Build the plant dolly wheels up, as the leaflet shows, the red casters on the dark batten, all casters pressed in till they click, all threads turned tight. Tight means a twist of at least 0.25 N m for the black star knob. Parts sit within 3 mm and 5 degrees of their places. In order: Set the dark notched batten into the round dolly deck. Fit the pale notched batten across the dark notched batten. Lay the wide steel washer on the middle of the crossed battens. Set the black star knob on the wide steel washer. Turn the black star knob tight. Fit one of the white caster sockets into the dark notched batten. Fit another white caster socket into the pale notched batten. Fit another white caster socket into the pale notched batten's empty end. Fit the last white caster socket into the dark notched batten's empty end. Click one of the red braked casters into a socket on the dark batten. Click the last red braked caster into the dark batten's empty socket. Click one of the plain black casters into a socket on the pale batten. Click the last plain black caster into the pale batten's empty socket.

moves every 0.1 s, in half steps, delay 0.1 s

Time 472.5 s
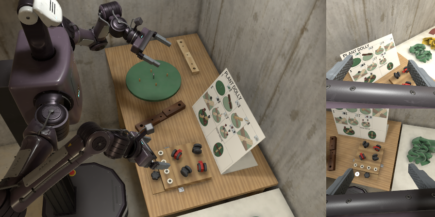C552 R502740391557576531551497414110e405703329 L512729500586536465459509409110e428762562

B523530422
B522529425
B521527428
B519525432
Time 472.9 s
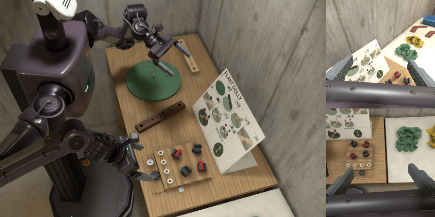C552 R493740382563576517529497404110e383703344 L528729485576536445439509421110e461762565

B517524438
B515521446
B513518453
B510515462
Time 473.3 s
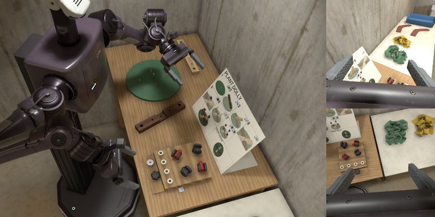C552 R484740376565576505511497401110e368703359 L537729471564536433426509434110e487762562

B508511471
B505507481
B502504491
hold
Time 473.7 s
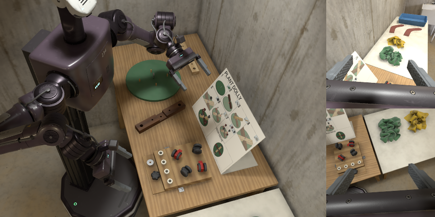C552 R480740374565576500503497400110e362703368 L541730464559536428421509440110e500762558

hold
hold
hold
hold
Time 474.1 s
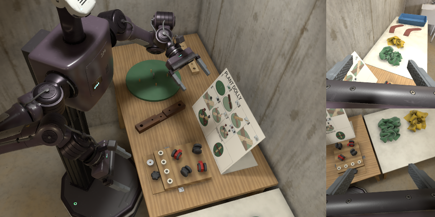C552 R480740374565576500503497400110e362703368 L540729464559536428421509440110e500762558

hold
hold
hold
hold
L497500499
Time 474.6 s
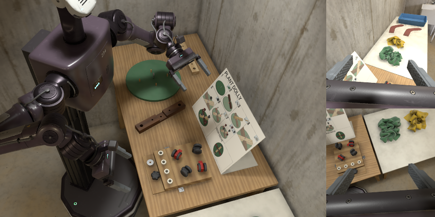C552 R480740374565576500503497400110e362703368 L541729464559536428421509440110e500762558

L495504494501502502500
L488508486501504506500e512488501
L485512478502506508500e517482503
L483516475504506509500e523480502
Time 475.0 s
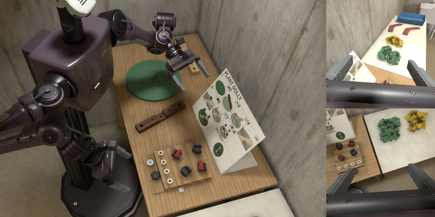C552 R480740374565576500503497400110e362703368 L539730462557538427420508441110e501761558

L479524470505506511500e524476499
L476530469506506513500e525472501
L475538472507504514500e525468501
L477546476511502517500e530462501
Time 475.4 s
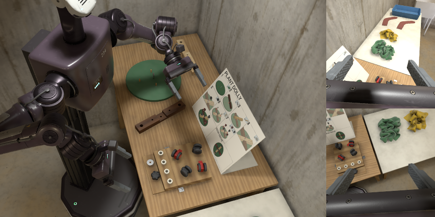C552 R480740374565576500503497400110e362703368 L535736456550545426417504445110e507756558

L480554483513500518500e529458504
L484560490515498517500e526456507
L487566500516494519500e524454508
L492570511516490519500e521454510
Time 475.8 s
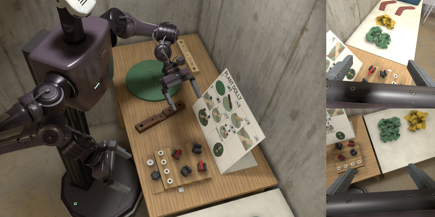C552 R480740373565576500503497400110e362703368 L531748451544558432417498445110e513747559

L499572521518488518500e517454512
L506572530518484518500e514454511
L509570540519482515500e512454512
L512566547518480513500e510458511
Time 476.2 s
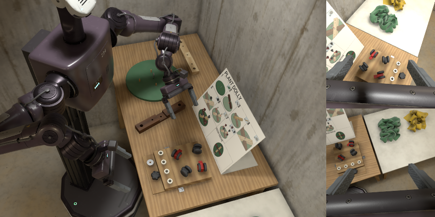C552 R480740373565576500503497400110e362703368 L532764454541572444423495436110e517736562

L516560550515478513500e506462513
L517554552514478511500e504466512
L514546551512480507500e502468508
L513538549510480506500e500474509
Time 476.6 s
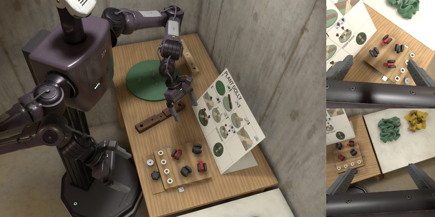C552 R480740373565576500503497400110e362703368 L535778465541582460435496424110e518728564

L512530543508484507500e498482505
L511522535507488505500e499484503
L506516526505490502500e502488504
L503508514
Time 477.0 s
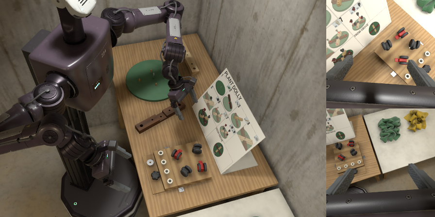C552 R480740374565576500503497400110e362703368 L538785474542586471445499417110e518723567

hold
hold
hold
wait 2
L496498504
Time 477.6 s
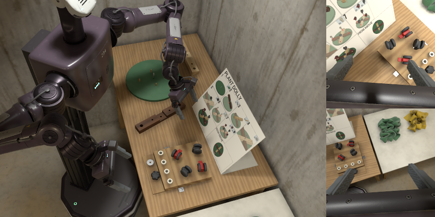C552 R480740374565576500503497400110e362703368 L539786475542587473447500415110e518722567

hold
hold
hold
L491510509499494503500
L484522517498486505491
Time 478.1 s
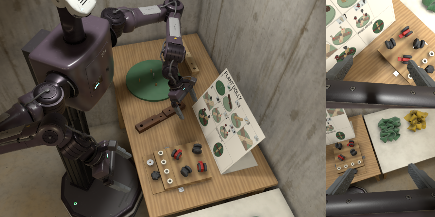C552 R480740374565576500503497400110e362703368 L538786476542587473447500415110e517722567

L479538526498476510500
L476552532498466514484
L467564541497458517500e501506497
L458570550498452519489e500506500
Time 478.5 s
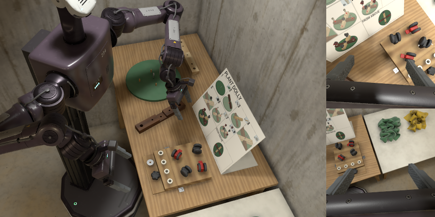C552 R480740374565576500503497400110e362703368 L534794480540589479463495407097e517725567

L450570556498446519500e498510496
L441572561500442518493e503508492
L438572564503442514500e510502484
L437568562504442513493e515498477
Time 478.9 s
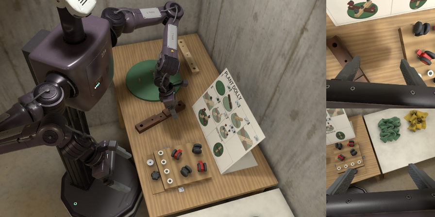C552 R480740374565576500503497400110e362703368 L524810492533594493503492400079e517727567

L442558558504446509500e517498471
L447548551505452506500e514506473
L457542544507458505500e512512474
L466536535506466504500e511510472
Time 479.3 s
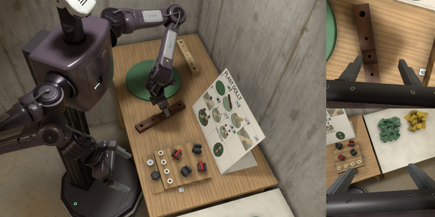C552 R480740373565576500503497400110e362704368 L511823504525596508542496409072e519727562

L481532520503480501500e506508481
L495528512502490499500
L498516505
hold
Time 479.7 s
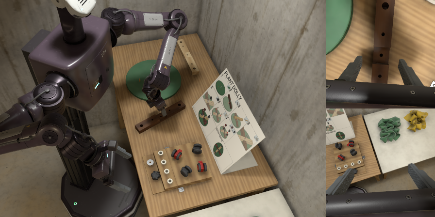C552 R480740373565576500503497400110e362703368 L507831509522596515558500418072e521729558

hold
hold
L501512502500500500494
L503526501499500503488
L504540500
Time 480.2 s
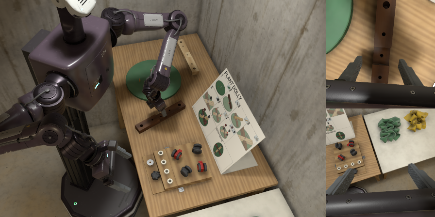C552 R480740374565576500503497400110e362703368 L507833509522596516558500418072e521730558

L504550500500500500484
L503546501
L502538504
L500528504
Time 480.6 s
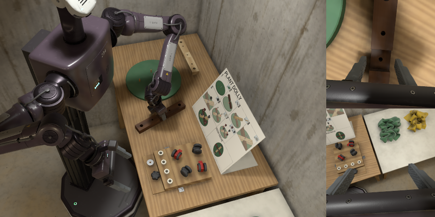C552 R480740374565576500503497400110e362703368 L508842509521596516558501418056e520735556

L499518503
L500508500
hold
hold
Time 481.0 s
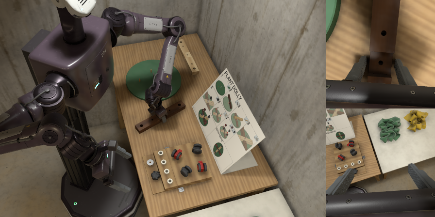C552 R480740374565576500503497400110e362703368 L509847509521596516558501418056e519736556

L499500503498500501460
L499500503498500501460
L499498503500500500460
L498498501500500500460
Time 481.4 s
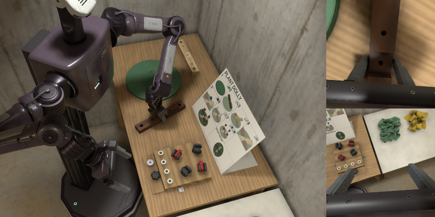C552 R480740374565576500503497400110e362703368 L509847510521597515558500418045e519736556

L498500501500500500490
L498498501500500500490
L498498501500500500490
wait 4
L499482503
L500466504
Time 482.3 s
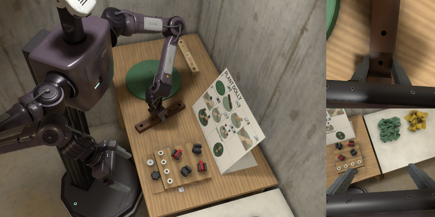C552 R480740374565576500503497400110e362703368 L509847509521597515558501418044e519736556

L500458513499492498500
L499456530498484501500
L502460550496474502500e481464556
L507466568496466502500e468460567
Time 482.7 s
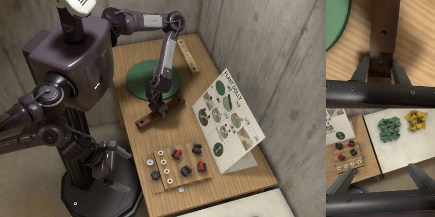C552 R480740373565576500503497400110e362703368 L509839512520597516562500422044e518732562

L507474581496460502500e455460576
L505476587496456502500
L501480587499452503500
L495482580499452503500
